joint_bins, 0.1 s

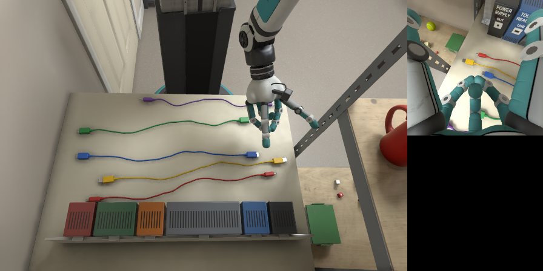R joints -16 56 137 4 -57 145, 482 110 104, 68 14 -72, -45 -70 -56, 81, tips 0 -119 127, 112 -37 129, 3 4 141, 13 -17 93, -7 -2 143. Torso joints 897. Base. Camera 768 -174 756, -41 13 -90, 19 98 6

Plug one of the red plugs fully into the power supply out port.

140 128 125 106 131 122 126 128 128 128 128 128 128 128 128 128 128 128 128 128 128 128 128 128 128 128
